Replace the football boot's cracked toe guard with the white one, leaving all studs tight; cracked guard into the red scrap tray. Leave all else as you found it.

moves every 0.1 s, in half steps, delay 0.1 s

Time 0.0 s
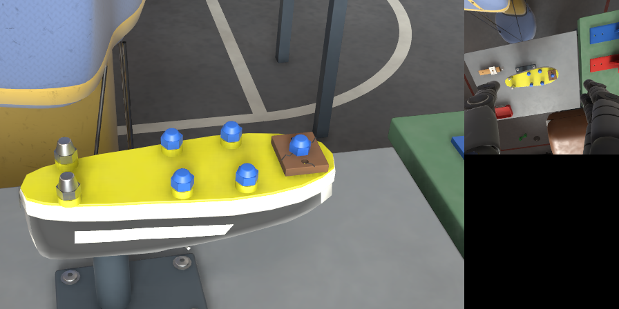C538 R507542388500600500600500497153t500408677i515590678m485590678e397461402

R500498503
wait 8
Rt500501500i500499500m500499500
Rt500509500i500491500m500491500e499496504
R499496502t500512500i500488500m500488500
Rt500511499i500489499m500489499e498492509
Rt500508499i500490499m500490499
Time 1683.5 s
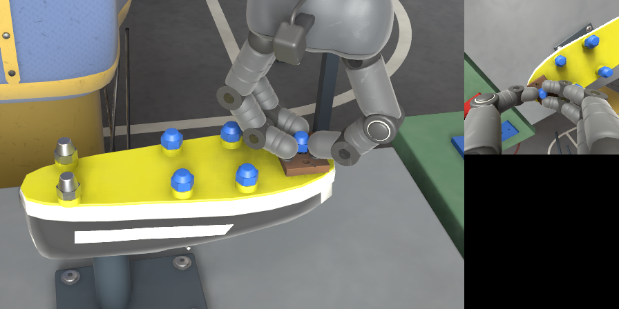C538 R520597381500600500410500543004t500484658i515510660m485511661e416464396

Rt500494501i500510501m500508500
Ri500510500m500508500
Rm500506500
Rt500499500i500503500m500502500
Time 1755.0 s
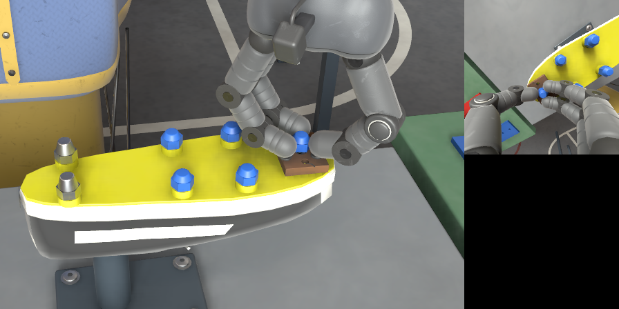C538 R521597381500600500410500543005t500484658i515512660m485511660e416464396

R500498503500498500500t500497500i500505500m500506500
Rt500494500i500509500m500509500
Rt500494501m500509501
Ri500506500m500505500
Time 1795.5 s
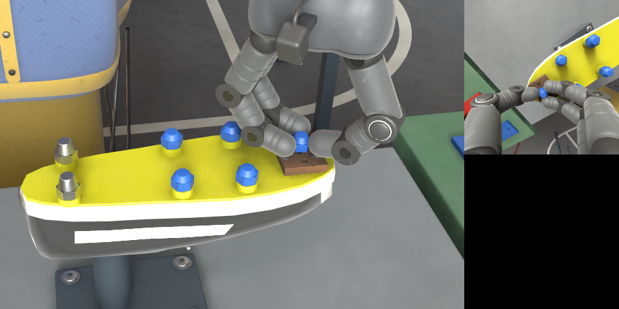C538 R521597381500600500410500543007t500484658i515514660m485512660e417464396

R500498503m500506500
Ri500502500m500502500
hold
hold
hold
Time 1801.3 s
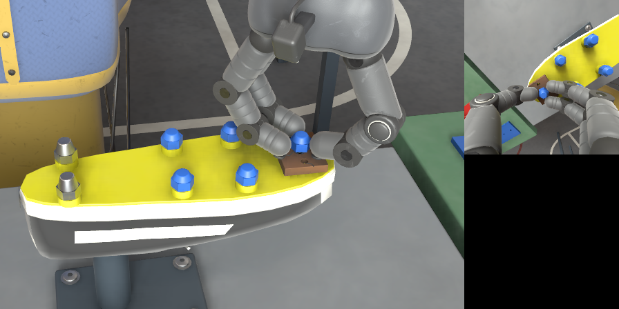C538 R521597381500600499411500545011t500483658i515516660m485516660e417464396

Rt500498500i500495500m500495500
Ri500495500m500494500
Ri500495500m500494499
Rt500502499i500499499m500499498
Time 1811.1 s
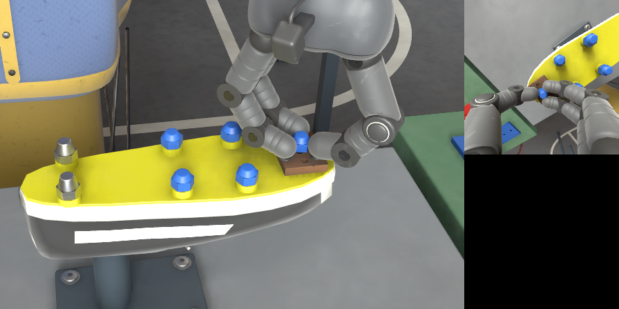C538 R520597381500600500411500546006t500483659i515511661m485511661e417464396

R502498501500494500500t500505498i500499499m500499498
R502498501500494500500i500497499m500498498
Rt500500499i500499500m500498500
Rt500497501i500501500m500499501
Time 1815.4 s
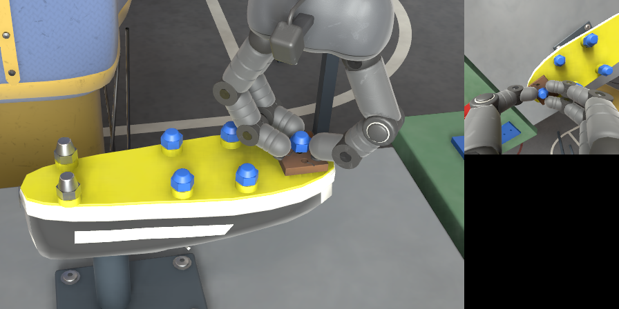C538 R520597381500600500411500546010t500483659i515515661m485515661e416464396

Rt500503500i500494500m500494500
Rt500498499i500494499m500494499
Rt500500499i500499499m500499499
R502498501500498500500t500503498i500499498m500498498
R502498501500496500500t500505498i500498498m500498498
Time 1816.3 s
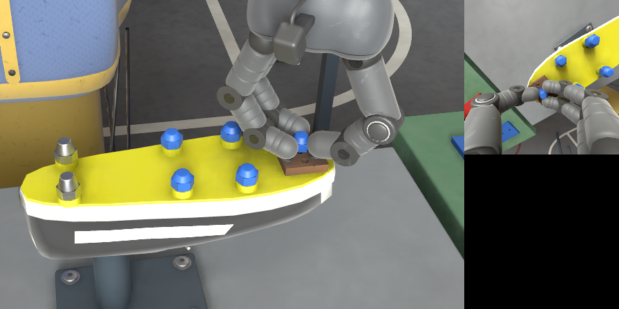C538 R521597381500600499410501543004t500485658i515510660m485511660e416464396

Rt500497500i500503500m500502500
Rt500496500i500504500m500504500
R499498502t500495500i500505500m500505500
Rt500495500i500509500m500508500
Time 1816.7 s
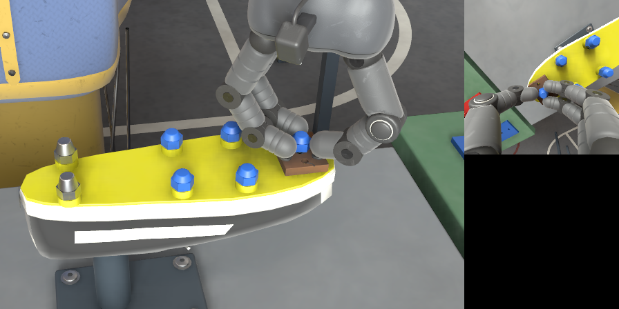C538 R521597381500600500409500543010t500481658i515514660m485514660e417464396

Rt500497500i500507500
Rt500499500i500504500m500503500
hold
hold
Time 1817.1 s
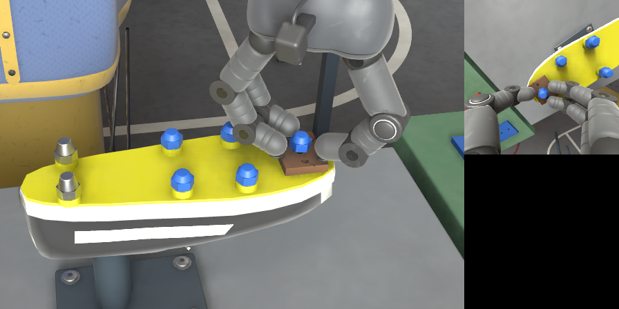C538 R521597381500600500409500543021t500478658i515521660m485521660e416464396

R500498503500504500500
R500498503500508500500t500506500i500496500m500495500
Ri500495500
Rt500505500i500495500m500494500
Rt500503500i500495500m500494500
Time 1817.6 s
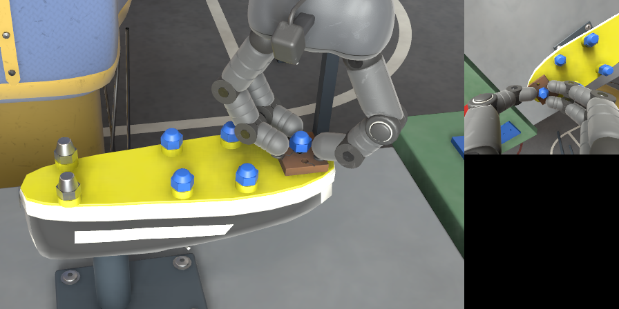C538 R521597381500600500411500546013t500482658i515518660m485517661e416464395

Rt500503500i500495500m500494500
Rt500499500i500495500m500494500
Rt500498500i500495500m500494499
Rt500500499i500499499m500499498
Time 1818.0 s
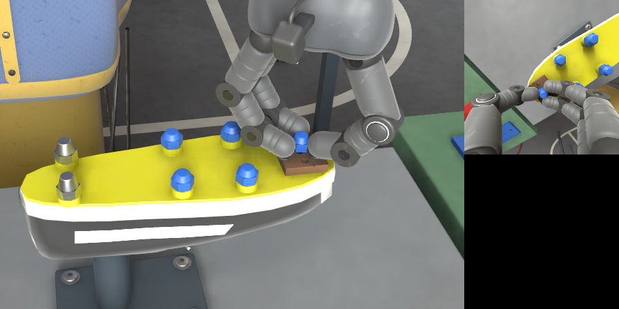C538 R521597381500600500411500546006t500484659i515512661m485511661e416464395

Rt500504498m500499498
R502498501500498500500t500506498i500498498m500498498
R502498501500496500500t500505498m500496498
R500498503500494500500t500503499m500497499e504496508
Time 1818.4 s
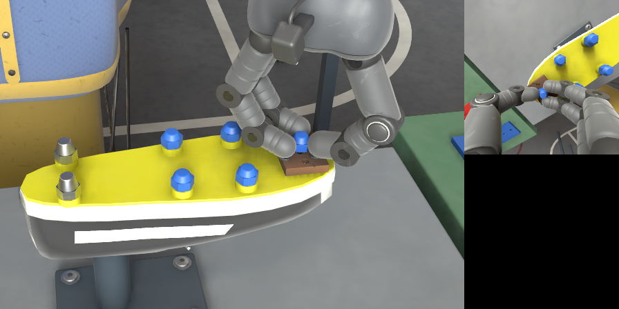C538 R521597381500600500411500545004t500485658i515512660m485511660e416464395

Rt500500499i500499500m500499500e502496507
Rt500498500i500501500m500501500
Rt500497500i500502500m500502500
Rt500496500i500504500m500504500
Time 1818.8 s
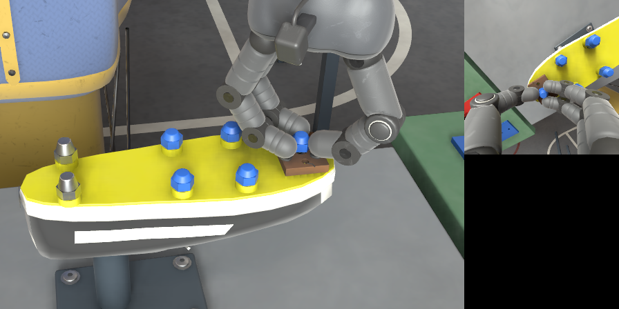C538 R521597381500600500410500543007t500483658i515513660m485512660e417463397

Rt500495500i500505500m500505500
Ri500508500m500509500
Ri500506500m500507500
R499498502m500504500
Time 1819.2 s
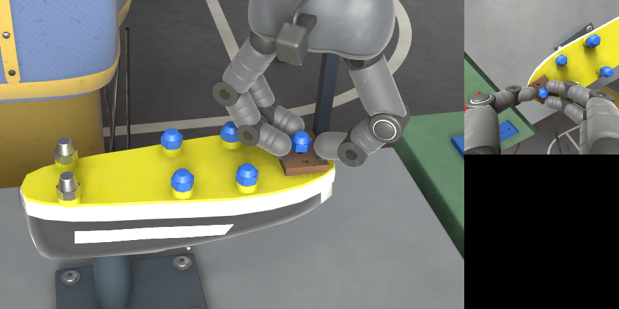C538 R521597381500600500410500543019t500479658i515520660m485520660e417463397

Rt500499501i500501500
hold
hold
R499498502500502500500
R499496502500506500500t500504500i500497500m500496500
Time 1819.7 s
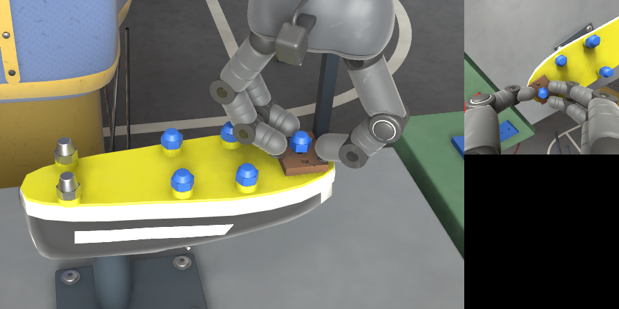C538 R521597381500600500410500543021t500478659i515521660m485521660e417463397

Rt500506500i500495500m500495500
Ri500495500m500495500
Rt500504500i500495500m500494500
Rt500503500i500495500m500495500
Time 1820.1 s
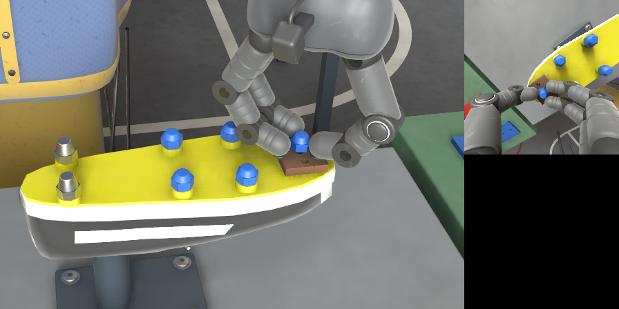C538 R520597381500600500411500545010t500483659i515516660m485515660e416463396

Rt500498500i500495500m500494500
Ri500495500m500494500
Ri500495500m500494499
Rt500502499i500499499m500499498
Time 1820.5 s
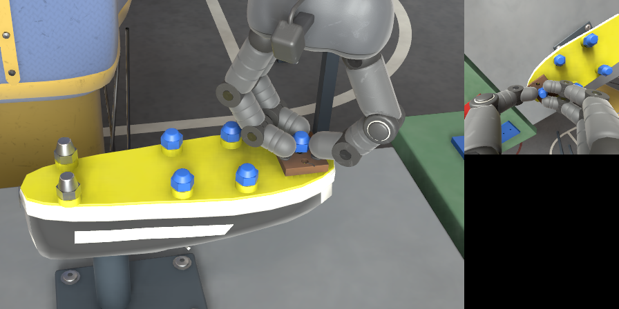C538 R520597381500600500411500545007t500482659i515511660m485511661e416463396

R500498500498498499500t500505498i500499498m500498497
R502498501500496500500t500506497i500498497m500497497
R502498501500496500500t500503499i500498499m500497499
Rt500500499i500499500m500499500
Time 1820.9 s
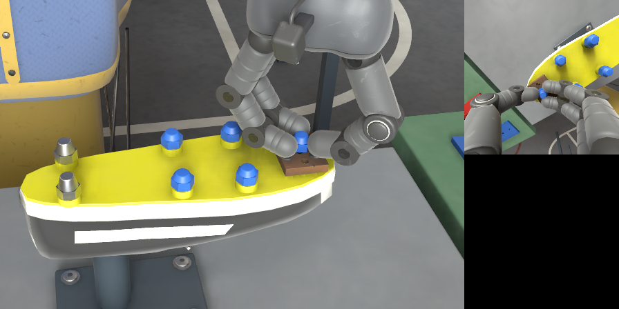C538 R521597381500600500410500544004t500484658i515511659m485511660e416463397

Rt500498501i500501501m500501501
Rt500496500i500502500m500502500
Rt500495500i500504500m500504500
Rt500495500i500505500m500505500
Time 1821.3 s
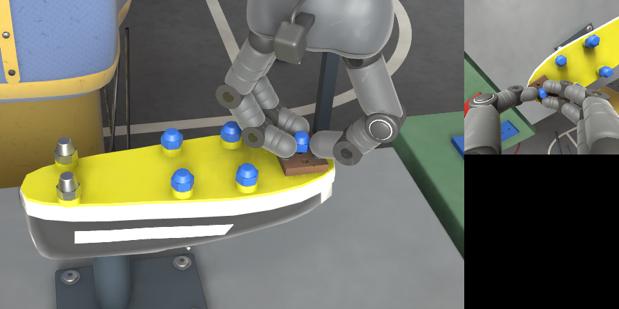C538 R521597381500600500410500543008t500482658i515512660m485512661e416463397

R499498502t500496500i500509500m500509499
Rt500499500m500509499
Ri500504500m500505500
Rm500501500
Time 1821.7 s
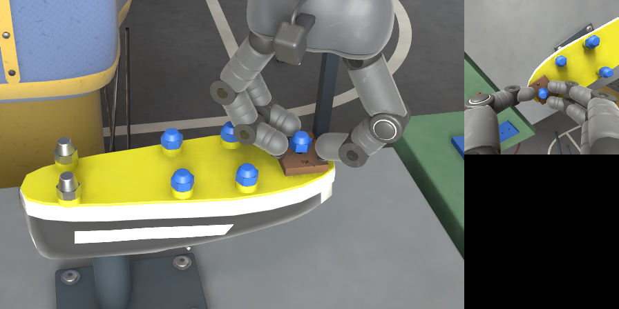C538 R521597380500600500410500543021t500478658i515520660m485521660e416463397

hold
Rm500499500
R499498502500502500500
R500498503500504500500t500503500i500497500m500497500
R500498503500504500500t500505500i500495500m500495500
hold
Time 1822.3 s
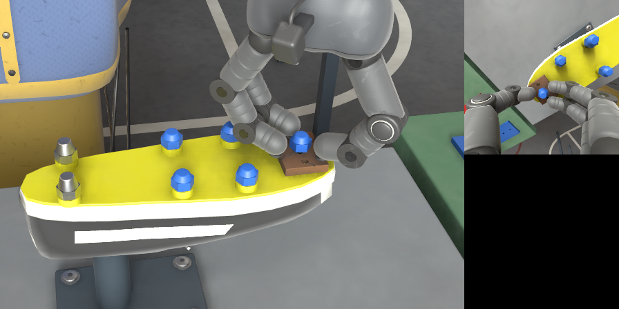C538 R521597381500600500411500545016t500480658i515518660m485519660e416464396

R499498502500502500500t500503500i500495500m500495500
Rt500503500i500495500m500495500
Rt500503500i500495500m500495500
Rt500500501i500495500m500495500
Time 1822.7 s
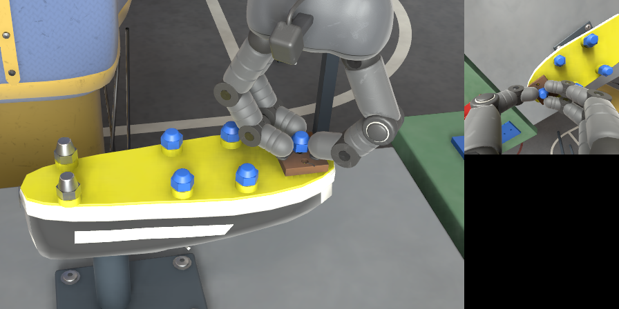C538 R520597380500600500411500546008t500484659i515513660m485514660e416464396

Rt500498500i500495500m500495500
R500498503499498502500i500499500m500494500
R500498503500496500500t500501499m500499499
R502498501500496500500t500504499i500499499m500498498
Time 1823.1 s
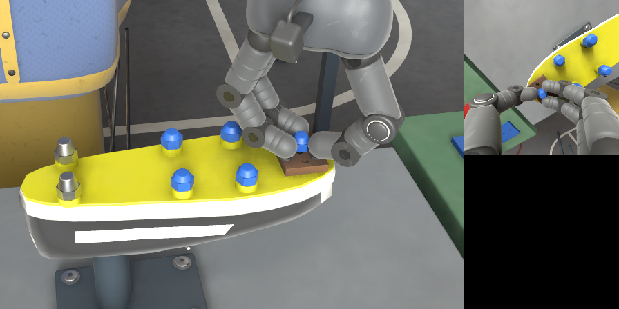C538 R520597381500600500411500545006t500482659i515510660m485511661e417463396

R500498500500496500500t500505498i500498498
Rt500502499i500500499m500500499
R500498503t500497500i500506500m500505499
Rt500494500i500509500m500508499
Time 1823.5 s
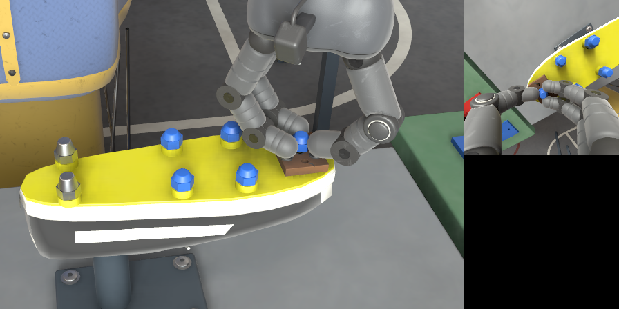C538 R521597381500600500410500543006t500484658i515512660m485513660e417463397

Rt500494500i500509500m500508500
hold
R499498502
hold
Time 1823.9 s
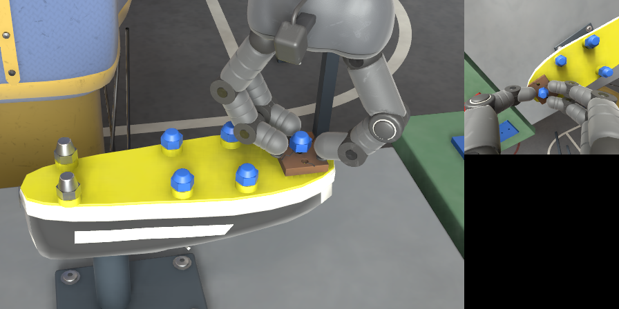C538 R521597381500600500410500543020t500478658i515520660m485520660e417463397

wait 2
R500498503500502500500
R500498503500504500500t500505500i500496500m500496500
R499498502500504500500t500506500i500495500m500495500
Rm500495500
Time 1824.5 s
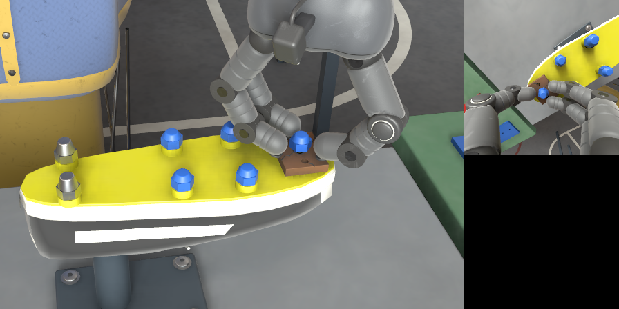C538 R521597381500600500411500545016t500480658i515519660m485519660e417464396

Rt500504500i500495500m500495500
R500498503i500495500m500495500
Rt500498500i500495500m500495500
Ri500495500m500495500
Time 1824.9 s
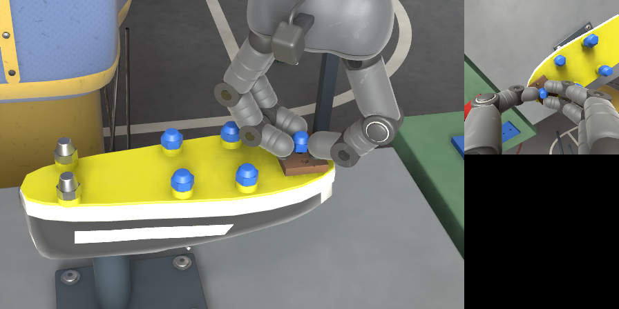C538 R520597381500600500411500545007t500484659i515513660m485513660e416464396

Ri500495500m500494499
Rt500501500i500500499m500499499
R502498501500498500500t500504499i500500499m500498498
R502498501500496500500t500505498i500498498m500497498
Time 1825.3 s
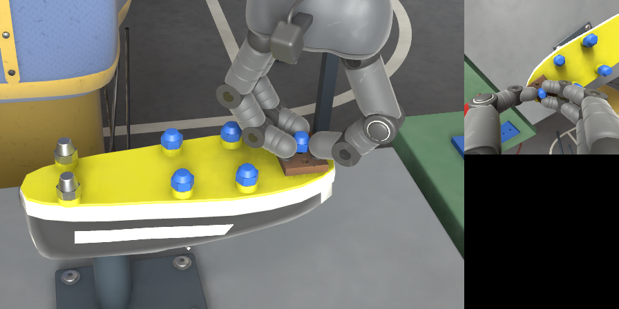C538 R520597381500600500410500545006t500483658i515511660m485511660e416464396

R502498501500496500500i500498499m500497498
Rt500499500i500499500m500499500
Rt500497500i500501500m500501500
Rt500496500i500502500m500502500
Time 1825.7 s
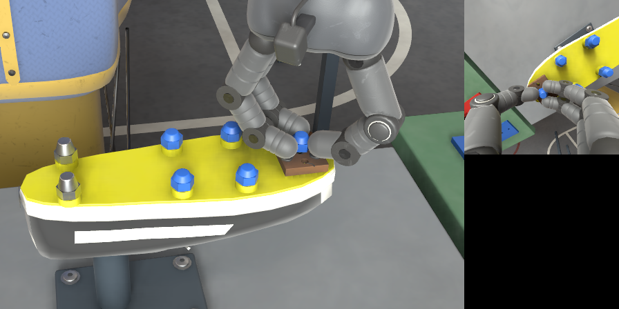C538 R520597381500600500410500543005t500483658i515511660m485511661e417464396

Rt500495500i500504500m500504500
R499498502t500495500i500505500m500505500
Ri500509500m500509500
Rt500499500i500507500
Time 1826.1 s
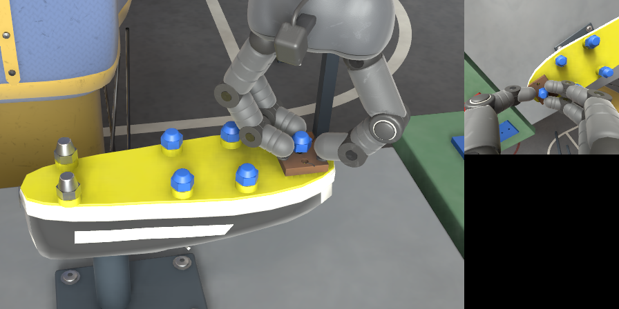C538 R521597381500600500410500543015t500478658i515515660m485516661e417464396

Ri500504500m500504499
hold
hold
R500498503498502499500
R500498503498506499500t500505500i500496500m500496500
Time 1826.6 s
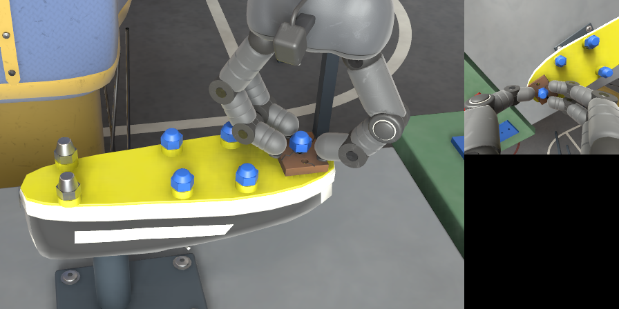C538 R520597381500600500410500543021t500477658i515521660m485521660e416463396

Rt500506500i500495500
Ri500495500m500496500
Rt500503500i500495500m500495500
Rt500503500i500495500
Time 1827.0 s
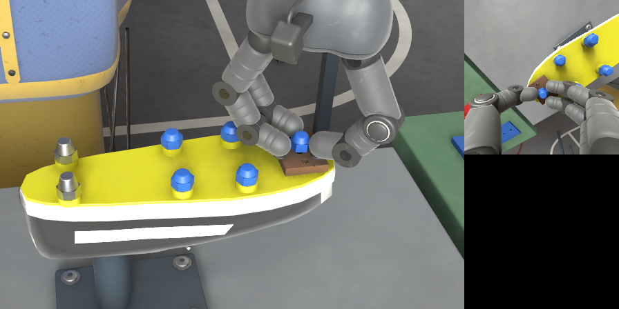C538 R520597381501600500411501545010t500483658i515515660m485516660e416464396

Ri500495500m500495500
Rt500498500i500495500m500495500
Ri500499500m500495500
Ri500501500m500495500
R502498501500498500500t500501500i500499500m500499500
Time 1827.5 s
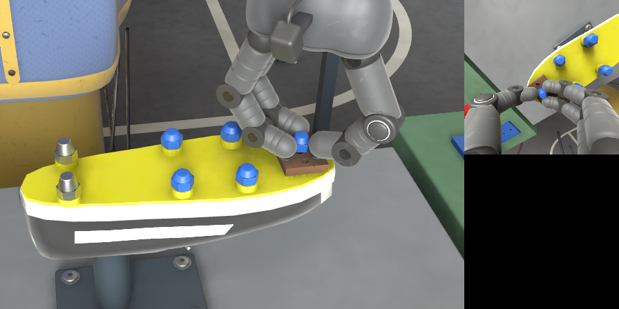C538 R520597381501600500411501545007t500482658i515511660m485511661e416464396

R502498501500496500500t500503499i500497499m500499499
R502498501499496502500t500504498m500499498
R502498501499496502500t500501499i500500499m500501499
Rt500497500i500506499m500506499
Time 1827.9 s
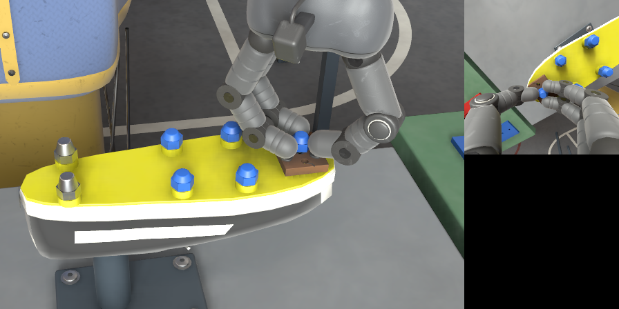C538 R521597381500600499410500543005t500484658i515511660m485511660e417463397

R499498502t500494501i500509500m500508500
Ri500509500m500508500
hold
R500498503i500502500m500502500
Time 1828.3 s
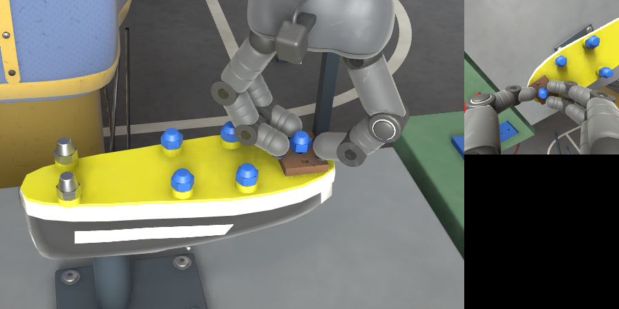C538 R521597381500600499409500542019t500479658i515520660m485520660e417463397

hold
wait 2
R499498502500504500500
R500498503500508500500t500505500i500496500m500496500
R500498503t500506500i500495500m500495500
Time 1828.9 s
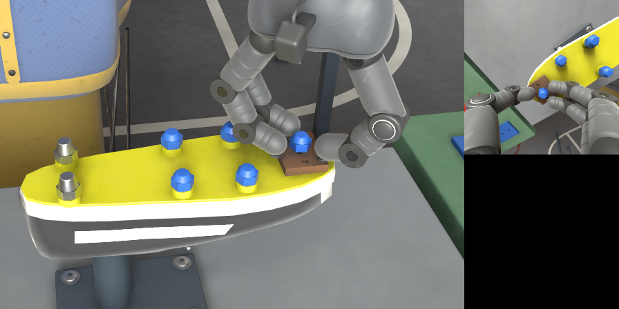C538 R521597381500600499410500544020t500478659i515521660m485520660e417463397

Ri500495500m500495500
Rt500504500i500495500m500495500
Rt500503500i500495500m500495500
Rt500498500i500495500m500495500
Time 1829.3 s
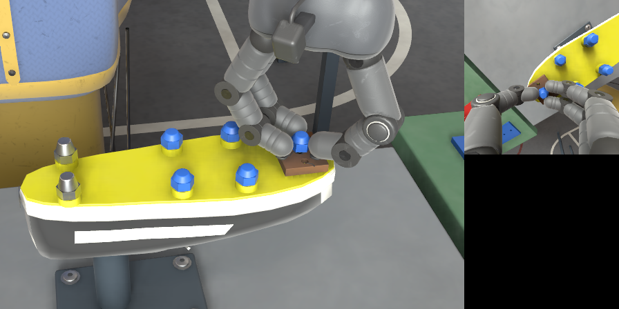C538 R521597381500600499411500546007t500485659i515514660m485514660e417464396

Ri500495500m500495500
Ri500500499m500495500
Rt500501499i500499499m500499499
R502498501500496500500t500503499i500498499m500499499
Rt500505498i500496498m500498498
